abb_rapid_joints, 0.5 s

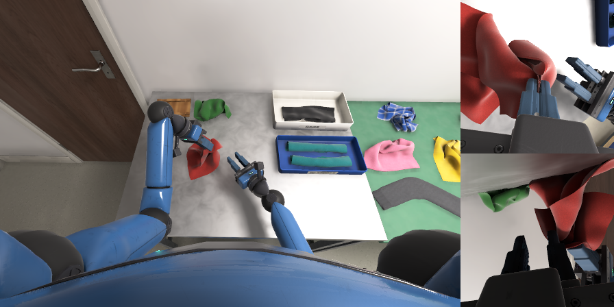R joints -19 -19 104 73 -17 105, 477 -14 83, 81 57 -17, -58 82 0, 26. L joints -1 14 103 37 -112 -7, 504 81 128, 0 -56 -83, -42 -75 51, 3. Torso joints 727. Base. Head 0 60. Camera 97 0 786, 50 0 -87, 0 -100 0
T_ROB_R: MoveAbsJ [-19.0,-19.0,104.0,72.8,-16.7,105.2], vmax, fine, tool0;
T_ROB_R: g_MoveTo 25.8;
T_ROB_L: MoveAbsJ [-1.4,14.4,103.4,37.1,-111.9,-7.4], vmax, fine, tool0;
T_ROB_L: g_MoveTo 3.5;
Set_torso [726.7];
Set_base [0.0,0.0,0.0];
Set_head [-0.1,60.2];

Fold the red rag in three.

T_ROB_R: MoveAbsJ [-15.2,-15.7,101.4,75.8,-25.4,101.5], vmax, fine, tool0;
T_ROB_L: MoveAbsJ [-1.3,14.4,103.2,37.1,-111.9,-7.4], vmax, fine, tool0;
T_ROB_L: g_MoveTo 6.1;
